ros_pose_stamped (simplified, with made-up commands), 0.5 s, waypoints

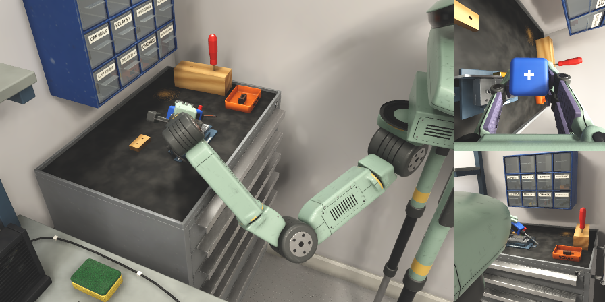R 791 91 114, 43 -81 -39, -12 -48 87, 41. Base. Camera 347 948 734, 27 -74 -61, -94 -34 0
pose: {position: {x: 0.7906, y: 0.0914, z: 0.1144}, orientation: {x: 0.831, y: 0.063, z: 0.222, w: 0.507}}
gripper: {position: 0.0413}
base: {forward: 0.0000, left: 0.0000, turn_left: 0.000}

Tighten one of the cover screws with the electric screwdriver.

pose: {position: {x: 0.7900, y: 0.1033, z: 0.2179}, orientation: {x: 0.922, y: -0.028, z: 0.284, w: 0.264}}
gripper: {position: 0.0318}
base: {forward: 0.0000, left: 0.0001, turn_left: 0.000}
